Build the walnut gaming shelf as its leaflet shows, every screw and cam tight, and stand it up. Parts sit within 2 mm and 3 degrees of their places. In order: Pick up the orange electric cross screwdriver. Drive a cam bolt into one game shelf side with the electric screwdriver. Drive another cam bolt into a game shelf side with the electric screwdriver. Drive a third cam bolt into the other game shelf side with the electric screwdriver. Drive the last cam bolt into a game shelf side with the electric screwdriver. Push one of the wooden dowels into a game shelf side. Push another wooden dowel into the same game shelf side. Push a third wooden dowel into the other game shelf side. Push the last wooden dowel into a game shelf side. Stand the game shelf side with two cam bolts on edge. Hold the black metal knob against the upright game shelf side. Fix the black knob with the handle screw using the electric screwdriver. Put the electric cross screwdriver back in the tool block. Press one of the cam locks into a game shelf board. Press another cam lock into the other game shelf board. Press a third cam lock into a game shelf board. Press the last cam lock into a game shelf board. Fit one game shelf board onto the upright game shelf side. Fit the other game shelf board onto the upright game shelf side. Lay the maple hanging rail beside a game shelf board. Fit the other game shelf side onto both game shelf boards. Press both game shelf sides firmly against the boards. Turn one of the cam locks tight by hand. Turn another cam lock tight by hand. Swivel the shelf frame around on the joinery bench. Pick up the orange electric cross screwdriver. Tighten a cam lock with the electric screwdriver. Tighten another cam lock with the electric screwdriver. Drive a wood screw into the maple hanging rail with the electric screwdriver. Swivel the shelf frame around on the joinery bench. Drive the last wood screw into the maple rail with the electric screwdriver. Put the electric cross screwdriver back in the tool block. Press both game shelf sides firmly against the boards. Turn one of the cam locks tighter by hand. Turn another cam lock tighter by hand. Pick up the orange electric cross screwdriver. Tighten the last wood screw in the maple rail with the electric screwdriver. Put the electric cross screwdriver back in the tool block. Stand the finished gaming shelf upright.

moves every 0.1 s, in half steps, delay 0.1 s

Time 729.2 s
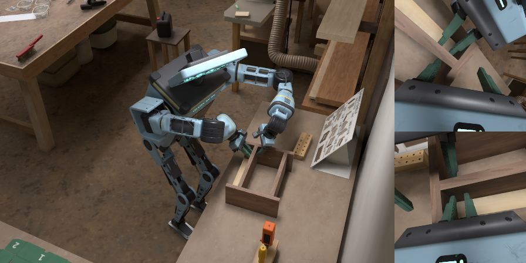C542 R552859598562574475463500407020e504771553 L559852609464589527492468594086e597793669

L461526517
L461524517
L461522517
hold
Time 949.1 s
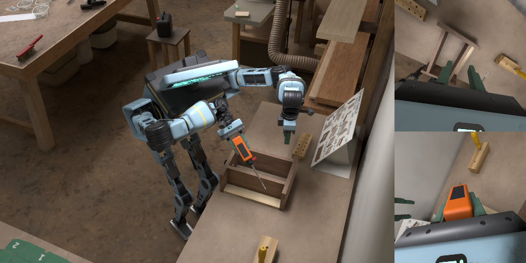C542 R533796543546565439411539475042e447752529 L579791553500600500484500401038e584759626

B499495494
hold
hold
hold
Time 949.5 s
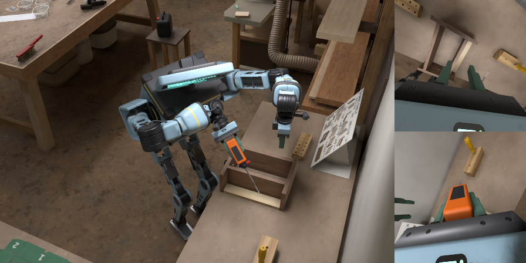C542 R530796540545565438411539477042e445752528 L576791550500600500482500402038e583759624

hold
hold
hold
hold
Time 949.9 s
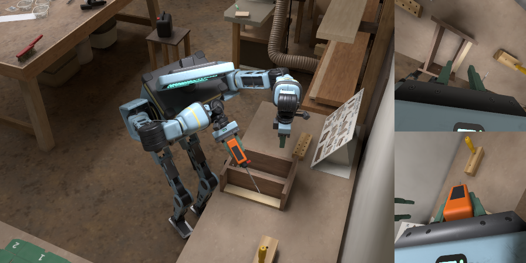C542 R530796541545565438411539477042e445752528 L576791550500600500483500402038e583759624

R500520490495498497500 L479514503500488500512
R499546477489494495500 L453530507500474500500
R498576467484492490500 L428550509500458500500
R496594460480490483500 L408560512500446500500
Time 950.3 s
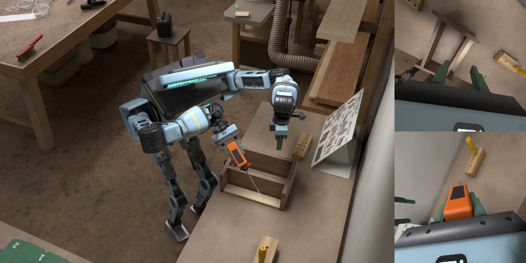C542 R530803537548560436413540472042e444758525 L569795551500600500496500400050e585761625

R486606466479490476500 L398568514501440502500e500510494
R476604473480492472500 L398568514500438502500
R464602487481492470500 L397568516500438500500
R452596501479492470500e492592482 L397568516501440502500
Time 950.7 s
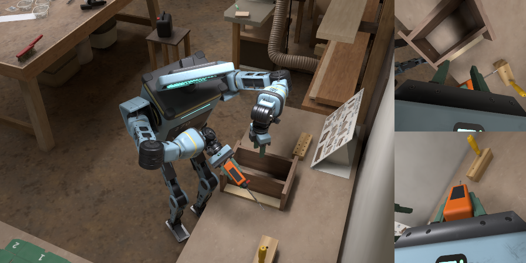C542 R526826531562540432423549459042e441777518 L547810554501600499540499408050e583764622

R438588516478494474500e493600488 L398568514501440502500
R430580526476498480500e477630492 L398566514500440502500
R421572534474500487500e456648502 L402564515500442500500
R416568541473502493500e443648513 L410560513500446500500
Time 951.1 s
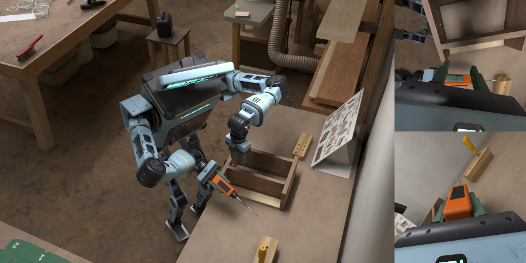C542 R512846535569517430434553447042e436804517 L525825558500600500576500435050e576765613

R413560551474502498500e436638527 L434544510500458502500
R414556557475502502500e427626537 L459528506500474502500
R416548564474500504500e418610548 L481510501500488502500
R417546570473496508500e410598556 L494504500500496500500
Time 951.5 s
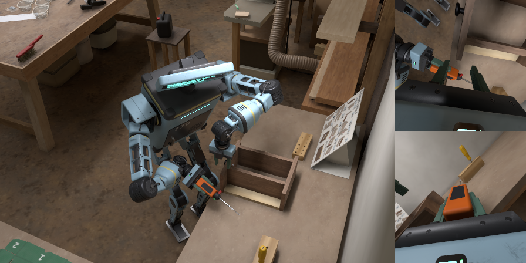C542 R495858545569504428434544439042e425826522 L512833560500600500590500456050e572766609

R421542577473490510500e403578558
R426538583474486512500e398560561
R430536590475480517500e394542562
R433534595475474517500e394524560
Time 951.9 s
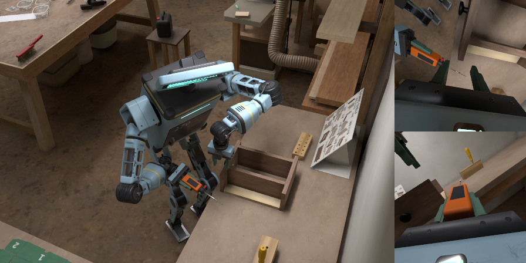C542 R475868565575496434437523426042e398846538 L512833560500600500591500458050e571766608

R437532596479468517500e400506553
R447528590481468518500e415496545
R461520566486476513500e437492536
R477512542492484506500e461492523
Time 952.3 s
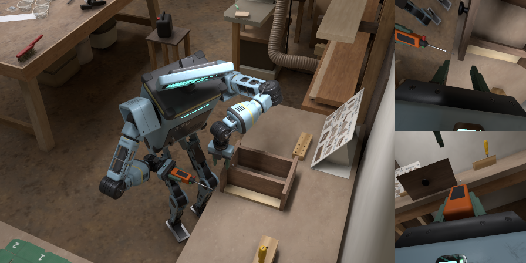C542 R462875585589499454454503411042e379846549 L512833560500600500591500458050e571766608

R491506518497492503500e481496512
hold
R500498500
hold
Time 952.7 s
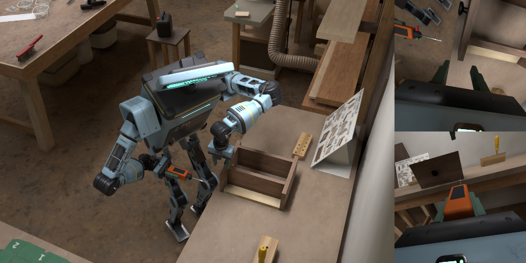C542 R460876589591500458458500409042e377845550 L512833560500600500591500458050e571767608

R500498500
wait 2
R502498500499500498500
L503508505
L506520510
L508538516
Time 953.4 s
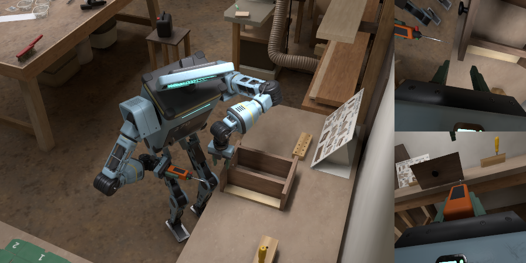C542 R460876589591499458458500409042e377846550 L512834560500600500591500458050e572767608

L511556521e517522506
L512564519e516528504
L506564510e507528496
L501560502
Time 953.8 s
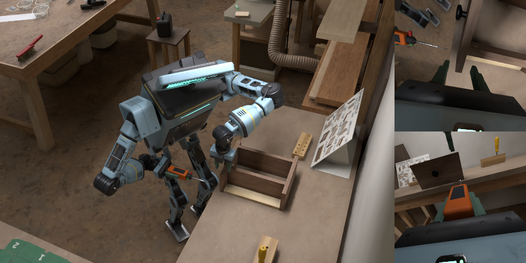C542 R460876589591499458458500409042e377845550 L514845564500600500591500458050e575772609

L500554500
L500544500
L502530499
L500516500
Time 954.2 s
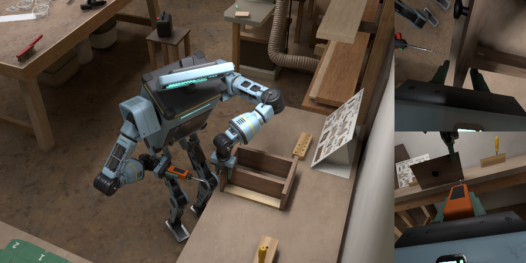C542 R460876589591499458458500409042e377846550 L514857565500600500591500458050e575778608

hold
hold
L500500500500500500460
L500500500500500500460
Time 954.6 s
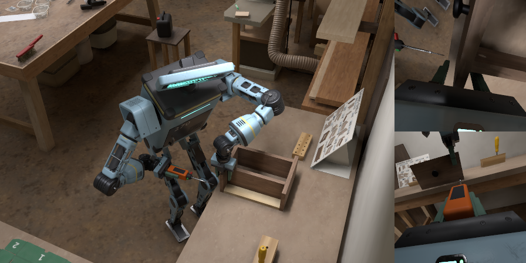C542 R460876589591499458458500409042e377846550 L514859564500600500591500458050e575780607

L500500500500500500460
hold
hold
hold
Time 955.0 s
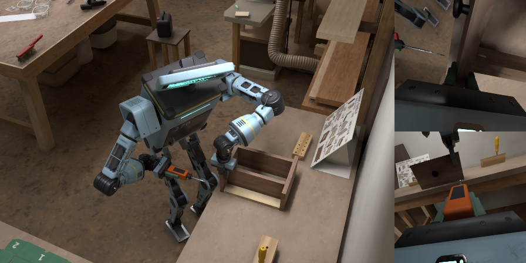C542 R460876589591499458458500409042e377846550 L514859564500600500591500458018e575780607

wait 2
R507500498
R516500496
R526500496500500500500
R530500495
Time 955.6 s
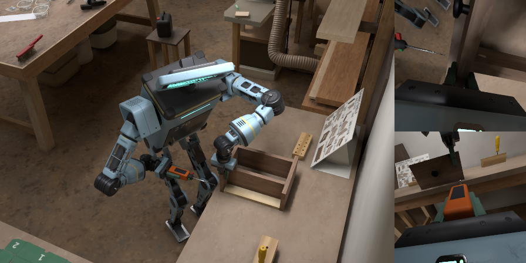C542 R463877589591499458458500409042e379847550 L514859564499600500591501458018e575780607

R529500493
R522500493
R514500493
R507498496
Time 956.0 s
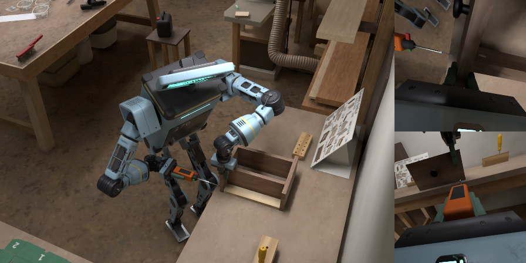C542 R468877587591499458458500409042e381848550 L514859564499600500591501458018e575780607

R504498499
hold
hold
hold
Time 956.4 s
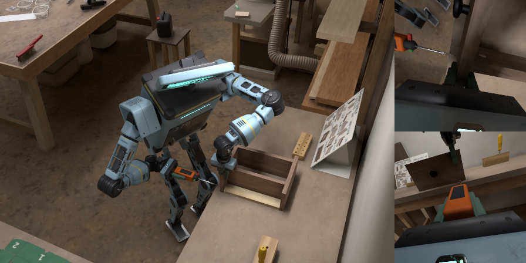C542 R469877587591499458458500409042e381848550 L514859564499600500591501458018e575780607

R500500498
R503500497
R507498496
R509498496
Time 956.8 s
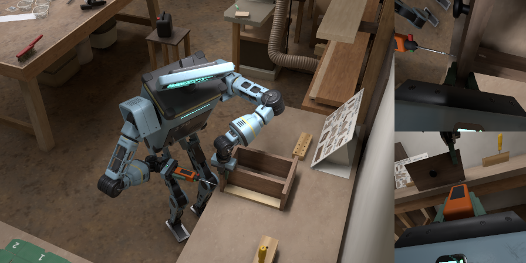C542 R470877586591499458458500409042e382848549 L514859564499600500591501458018e575780607

R507498496
R507498498
R507498498
R505498497
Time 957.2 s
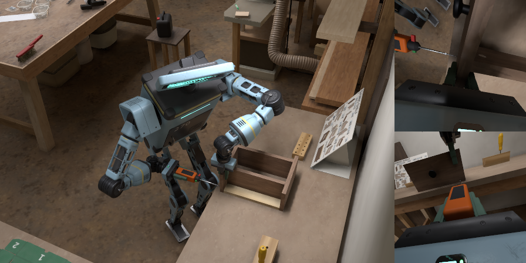C542 R471877586591499458458500409042e382848549 L514859564499600500591501458018e575780607

R503500497
R502500499
hold
hold
